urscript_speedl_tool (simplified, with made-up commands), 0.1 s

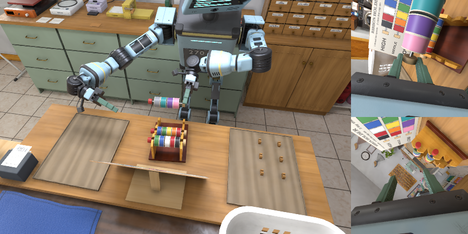R -284 727 738, 86 29 -42, 1 82 57, 62. L 43 751 798, -24 46 -85, -1 88 48, 30. Base. Camera 955, 0 73 68, 100 0 0

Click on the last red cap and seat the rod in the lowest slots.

right: speedl(in_tool([0.000, 0.000, 0.000, 0.00, 0.00, 0.00]), a=5)
right: rq_move(112)
left: speedl(in_tool([0.000, 0.000, 0.000, 0.00, 0.00, 0.00]), a=5)
left: rq_move(205)
set_base([0.000, 0.000, 0.00])
